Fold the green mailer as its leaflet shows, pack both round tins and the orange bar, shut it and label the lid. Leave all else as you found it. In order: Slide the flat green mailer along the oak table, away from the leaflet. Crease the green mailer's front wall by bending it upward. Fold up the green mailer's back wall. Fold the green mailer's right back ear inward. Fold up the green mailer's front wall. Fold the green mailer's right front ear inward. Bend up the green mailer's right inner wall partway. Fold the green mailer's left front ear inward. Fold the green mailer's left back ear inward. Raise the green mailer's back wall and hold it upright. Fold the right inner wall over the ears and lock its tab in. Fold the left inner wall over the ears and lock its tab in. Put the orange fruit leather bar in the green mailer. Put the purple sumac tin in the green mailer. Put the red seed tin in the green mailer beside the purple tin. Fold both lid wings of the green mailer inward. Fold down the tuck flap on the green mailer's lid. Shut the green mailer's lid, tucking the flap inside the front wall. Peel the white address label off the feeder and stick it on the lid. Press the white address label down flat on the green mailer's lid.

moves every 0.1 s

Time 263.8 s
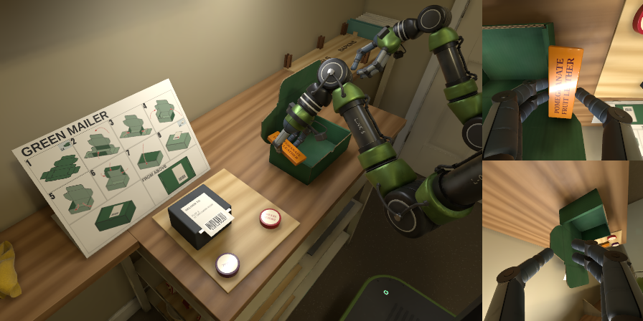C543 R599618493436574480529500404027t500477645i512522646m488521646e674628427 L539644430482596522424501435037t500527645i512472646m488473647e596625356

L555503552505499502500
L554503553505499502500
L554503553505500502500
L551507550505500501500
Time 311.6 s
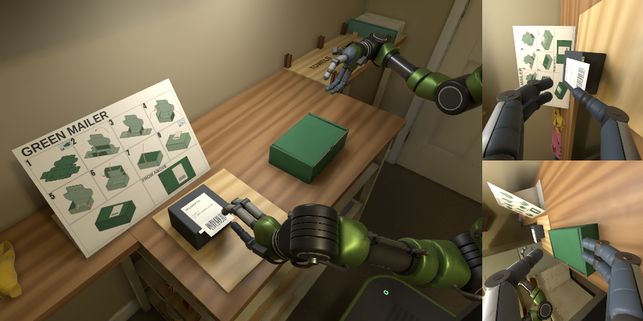C543 R578631495435555448541583537059t500461645i512537646m488537647e662617454 L501638358434534567524594476029t500523645i512477647m488477646e615631328

hold
hold
hold
L501515500502500503500
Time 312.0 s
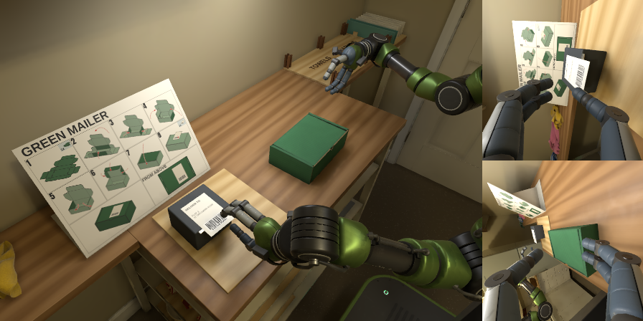C543 R578632495435555448541583537059t500461645i512537646m488537647e662617454 L501638357433534566525594476029t500523645i512477647m488477646e616631328

L500530501504499505500
L498540503506498506500
L494539506506498506500
L489531512
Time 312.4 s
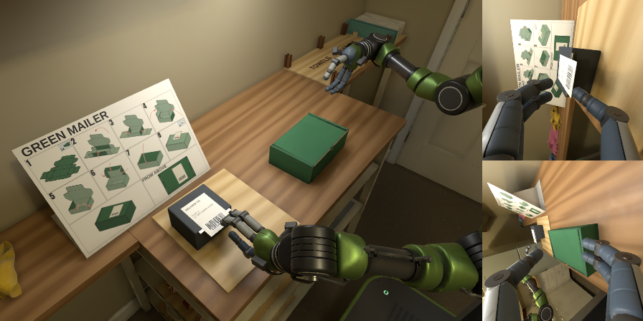C543 R578632495435555448541583537059t500461645i512537646m488537647e662617454 L500648358430527566520596482029t500523645i512477647m488477646e621630328

L484521516
L483511517
L485504514
L491501509
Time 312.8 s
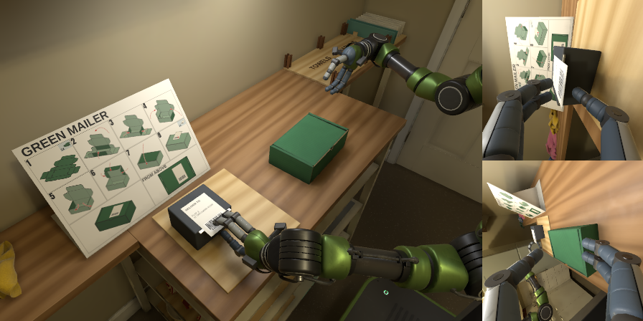C543 R578632495435555448541583537059t500461645i512537646m488537647e662617454 L495654364429524567518597484029t500523645i512477647m488477646e617630327

hold
L499499501
hold
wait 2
Lt500496500i500505500m500504500
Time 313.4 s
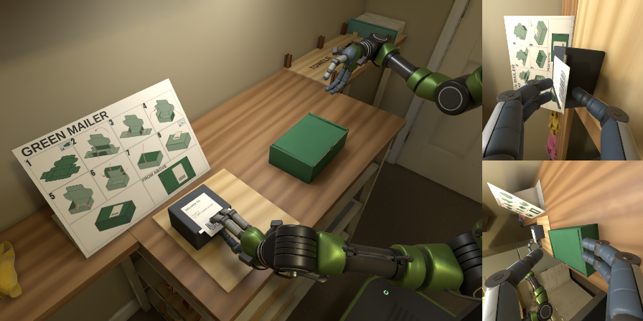C543 R578632495435555448541583537059t500461645i512537646m488537647e662617454 L493654365429524566518597483029t500523645i512477647m488477646e616631327

hold
Lt500496500i500505500m500504500
Lt500496500i500505500m500504500
Lt500496500i500505500m500504500
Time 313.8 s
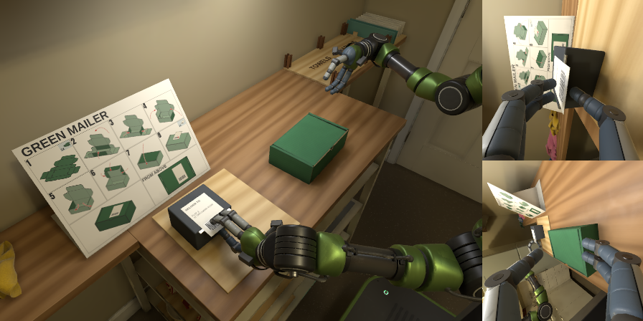C543 R578632495435555448541583537059t500461645i512537646m488537647e662617454 L493654365429524566518597483020t500519645i512483647m488481646e616631327

Lt500496500i500505500m500504500
Lt500496500i500505500m500504500
Lt500496500i500505500m500504500
Lt500496500i500505500m500504500
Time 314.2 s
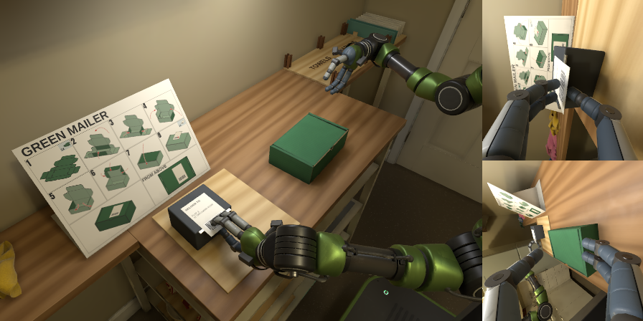C543 R578632495435555448541583537059t500461645i512537646m488537647e662617454 L493654365429524566518597483011t500515645i512488647m488485646e616631327

Lt500496500i500505500m500504500
Lt500496500i500505500m500504500
Lt500496500i500505500m500504500
Lt500496500m500504500
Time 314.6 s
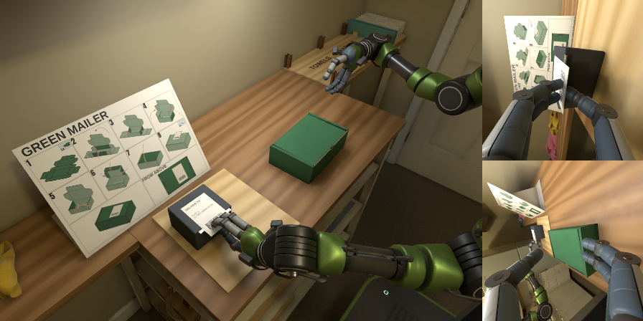C543 R578632495435555448541583537059t500461645i512537646m488537647e662617454 L493654365429524566518597484001t500510645i512493647m488490646e616631327

Lt500501500i500501499m500505500
Lt500499500i500502499m500502500
Lt500494497i500507497m500503498
Lt500487495i500510496m500506497
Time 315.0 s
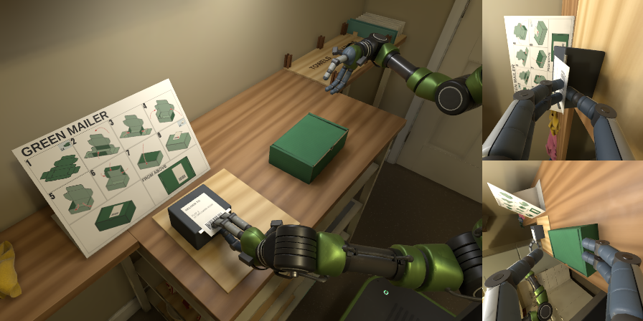C543 R578632495435555448541583537059t500461645i512537646m488537647e662617454 L493654365429524566518597484000t500510646i512494647m488494646e616631327

Lt500484492i500513494m500509495
L502499498
L505497495t500487493i500514494
L509494491m500509496
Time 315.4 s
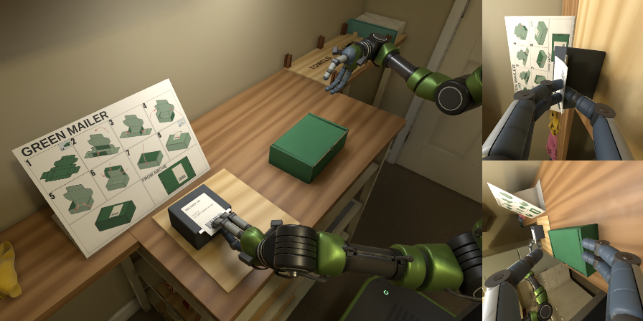C543 R578632495435555448541583537059t500461645i512537646m488537647e662617454 L493653365429524567518597484000t500507645i512494647m488494646e616631327

L513490488499500500500
L515482486498500498500
L515472486496500497500t500489495m500511495
L515461490496500495500
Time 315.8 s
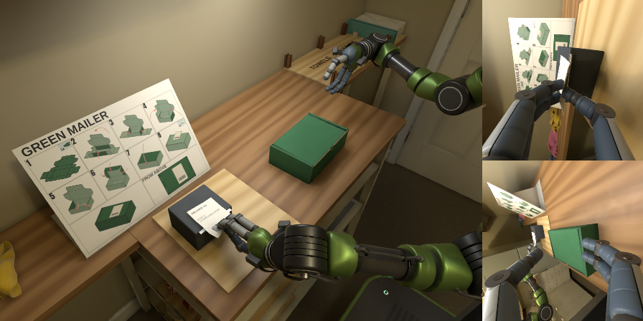C543 R578632495435555448541583537059t500461645i512537646m488537647e662617454 L498648361430527566520596482000t500506644i512495647m488493646e619630328

R500500500 L515451496495500495500
L520452511496500496500t500490496i500511495m500510496
L530463532497499497500t500489495i500512494m500511495
L541477551
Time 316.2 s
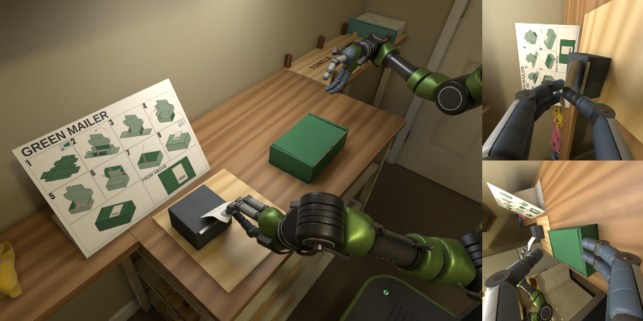C543 R578632495435555448541583537059t500461645i512537646m488537647e662617454 L504634363431533564524594477000t500506644i512495647m488493646e619630327

L547487562500499499500t500493497i500509496m500508496
L550492566500499500500t500492497
L550495568501499500500t500491496i500511495m500510495
L550497568501499500500t500489495i500512494m500511495
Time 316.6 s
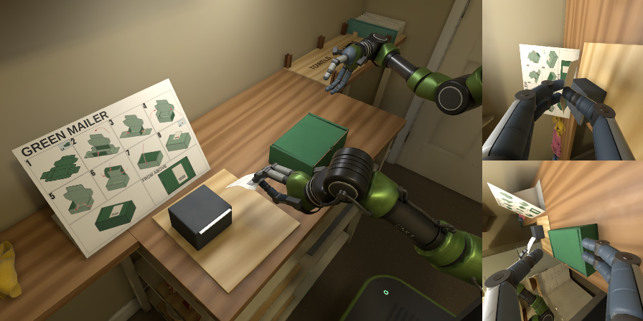C543 R578632495435555448541583537059t500461645i512537646m488537647e662617454 L519631384430535562526594477000t500507644i512495647m488493646e626629321

L550498569501499500500
L550499569
L551499569501499500500
L551500569
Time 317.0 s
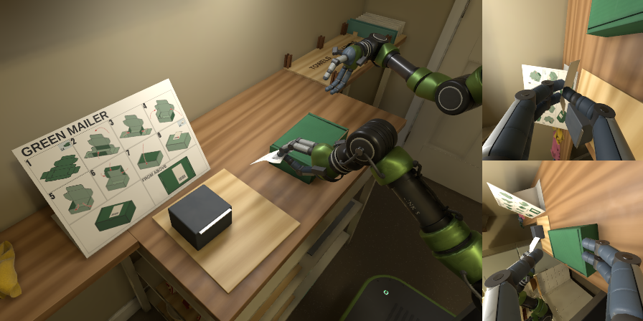C543 R578632495435555448541583537059t500461645i512537646m488537647e662617454 L533631403429535561526594477000t500507644i512496647m488493646e621629315

L551500569500499500500
L551501570500499500500
L551502570
L551503569501499500500t500490495m500510495
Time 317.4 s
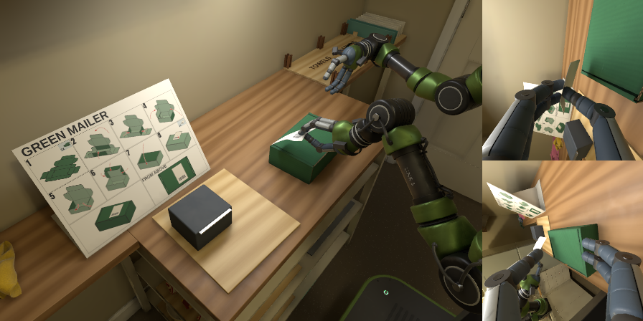C543 R578632495435555448541583537059t500461645i512537646m488537647e662617454 L551631428427534560526594478000t500507644i512496647m488493646e612631324

L551503568t500489495m500511495
L546509559500499499500
L537519544499500498500t500490496m500510495
L526527526497500497500t500489495m500511495
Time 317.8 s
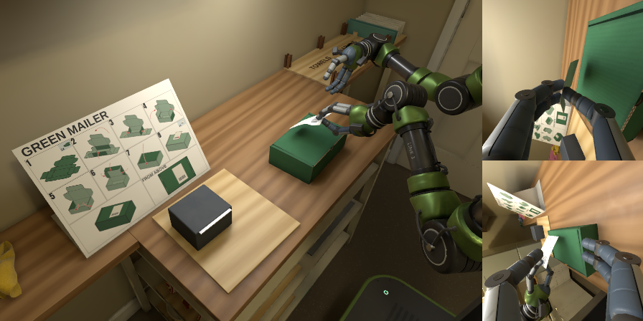C543 R578632495435555448541583537059t500461645i512537646m488537647e662617454 L565633447427534559527594479000t500506644i512496647m488493646e610630339

L516530510496500494500
L510530501495500493500t500493497i500509495m500508496
L506528496494501492500
L504522496495501493500
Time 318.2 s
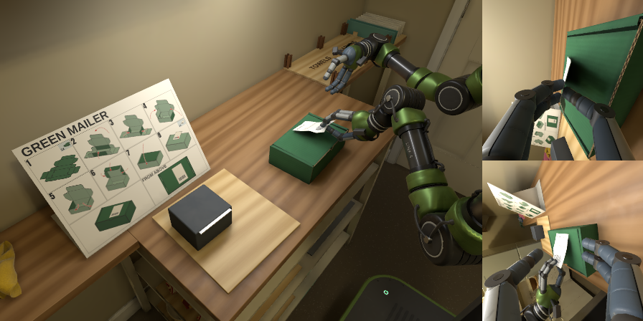C543 R578632495435555448541583537059t500461645i512537646m488537647e662617454 L570643451428541557532591474000t500507644i512496647m488493646e610630341

L502513497i500509496
hold
hold
hold
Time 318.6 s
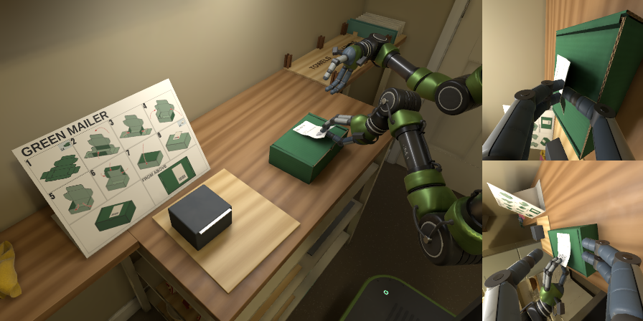C543 R578632495435555448541583537059t500461645i512537646m488537647e662617454 L571648450431547555536588471000t500507644i512495647m488493646e610630341

hold
hold
R487501481502499499500
R474502464503498497500
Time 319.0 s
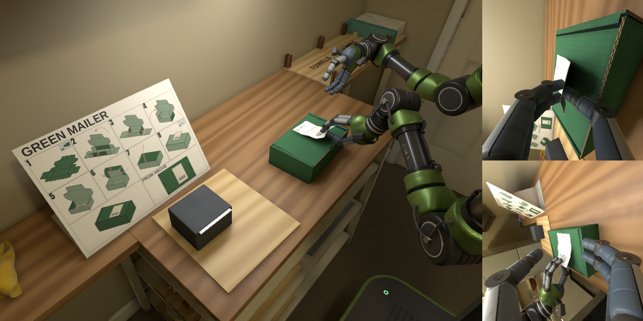C543 R577632494435556448541583537059t500461645i512537646m488537647e662617453 L571648450431547555536588471000t500507644i512495647m488493646e610630341

R463503449504497496500
R460504445504496495500
R459504444504496496500
R461505445504496496500
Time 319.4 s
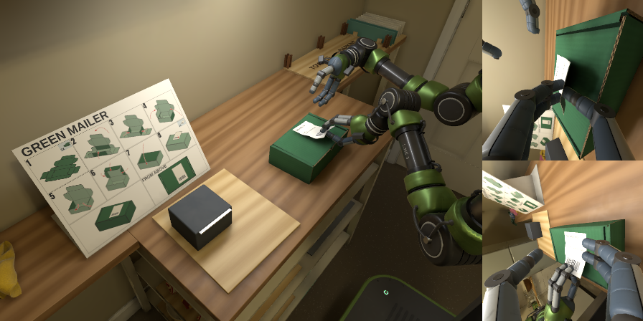C543 R563634476441562448544579543059t500461645i512537646m488537647e658620445 L571648450431547555536588471000t500507644i512495647m488493646e610630341

R465506449
R471510455 L501500499
R479515464
R486520473
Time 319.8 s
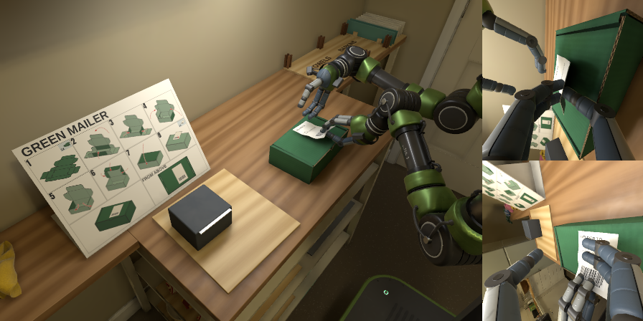C543 R554637463443564449545577545059t500461645i512537646m488537647e655621439 L571648450431547555536588471000t500507644i512495647m488493646e610630341

R493523483500500500500
R498525490
R500523496
R500520498
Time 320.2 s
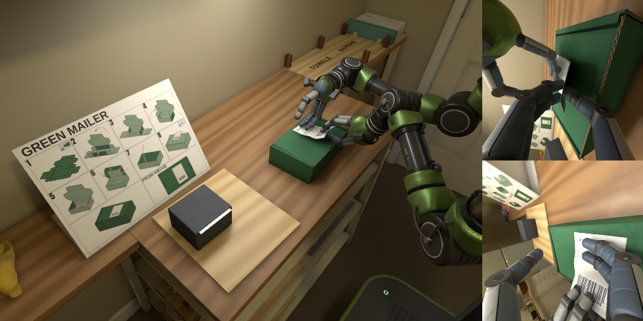C543 R553645459443564448545577545059t500461645i512537646m488537647e656622437 L571648450431547555536588471000t500507644i512495647m488493646e610630341

R500513499
hold
Ri500504501m500504501
Ri500506501m500506501 Li500511495m500509496
Ri500507501m500507501 Lt500491496i500513494m500510495
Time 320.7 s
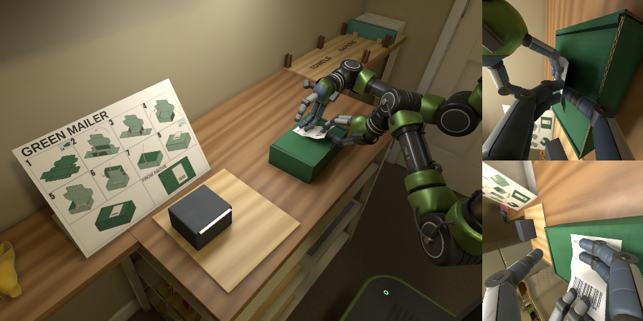C543 R553647460443564449545577546054t500461645i512533646m488533646e655622437 L571648450431547555536588471000t500507644i512495647m488493646e610630341

Ri500508501m500509501
Ri500509501m500510501 L500498500t500495498i500506497m500505498
Ri500510501m500511501 L499497500t500501500i500499500m500499500
Ri500510501m500511501 L498495501t500502500i500498500m500498500
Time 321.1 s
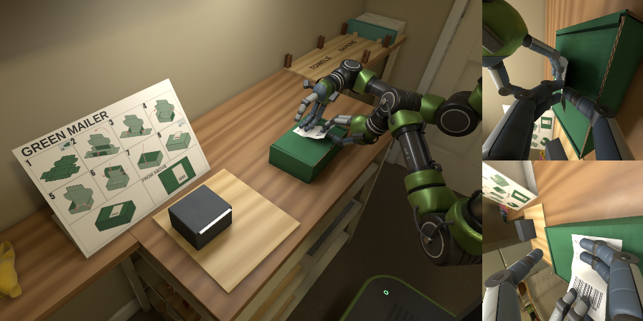C543 R553647460443564449545576546056t500461645i512534646m488534646e655622437 L571648450431547556536588471000t500507645i512494647m488493646e610630342

Ri500511501m500511501 L498495501t500503500i500497500m500497500
L498495501t500504500i500496500m500496500
Ri500511501m500512500 L499497500t500509500i500490499m500491500
Ri500512501 L500498499t500514501i500488500m500490501
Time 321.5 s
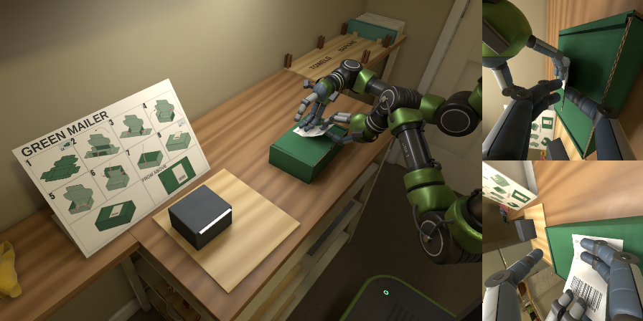C543 R552647460443564449545576546057t500461645i512535646m488535646e655622437 L570646451431547555536588471005t500512645i512490647m488489646e610629343

Rm500513500 L501499499t500514501i500490500
Ri500513500 L503499497t500512500
Rm500513500 L506500495t500507500m500497500
Ri500513501m500514501 L509500492
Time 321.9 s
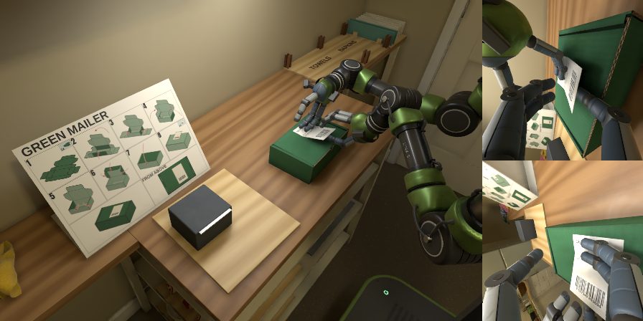C543 R552646460443564449545577546057t500461645i512535646m488536646e655622437 L571646450431546556536589471030t500528646i512480647m488481647e610630342

Ri500514501 L513499490t500500499
L518498485t500498499
Rm500515501 L525498480t500496499
Ri500515501 L525499480t500495499
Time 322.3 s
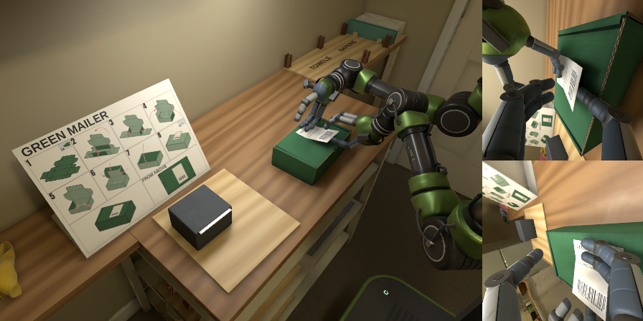C543 R553646459443564449546576545057t500461645i512536646m488536646e655622437 L574646448431546556536589471031t500528646i512480647m488480646e610630339

R500506499 Lt500494499
Ri500515501m500516501 L511499491t500495499
Lt500495499
Ri500515500m500516500
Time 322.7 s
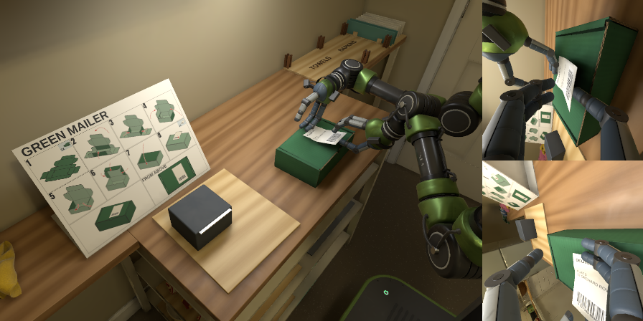C543 R553646459443564449545577546058t500461645i512537647m488536647e655622437 L579646443431546556536589471025t500522645i512480647m488480646e611630335

L500500500
hold
Ri500516500m500517500
R500505500 Lt500496500i500506499m500504500
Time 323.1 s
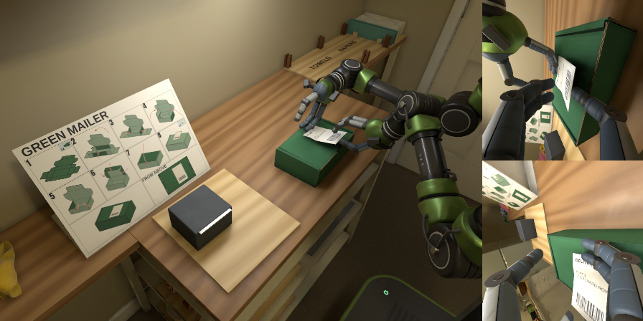C543 R553646459443564449545577546058t500461645i512537647m488536646e655622437 L579646443431547556536589471023t500521645i512480647m488480646e611630335

R500501500
R500498500 Li500506500m500504500
R500495500 Lt500502500i500505500m500505500
R502493499m500514500 Li500504500
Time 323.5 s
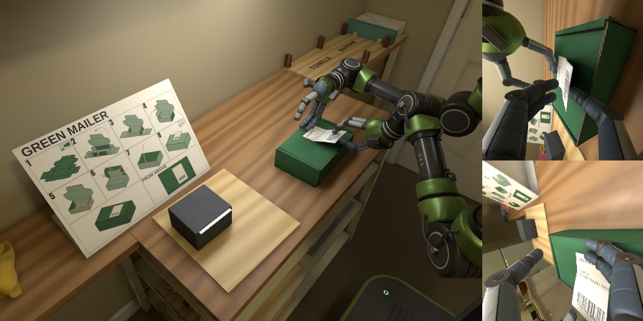C543 R552645459443564449545577545063t500461645i512542647m488542647e655622437 L579646444431547555536588471015t500517645i512486647m488484646e611630336

R505493497i500511500m500511500 L501500499t500503501i500505500m500505500
R507494495i500506500m500507500 L502501499i500505500m500505500
R509495492i500502500m500503500 L502502499i500505500m500505500
R510495491i500498500m500499500 Li500505500m500505500
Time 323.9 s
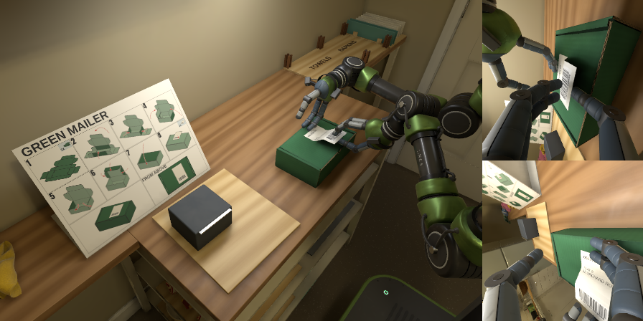C543 R553643459443564449545577545071t500461645i512550647m488550647e657623436 L579647444431547555536588471013t500520646i512491647m488489647e611630335

R510496491i500491500m500494500 L501502498i500504500m500505500
R509497492i500489500m500489500 Lt500499500i500501500m500502500
Rm500490499 Lt500495499i500501499m500501499
L500500499500499500500t500492497i500503498m500503498
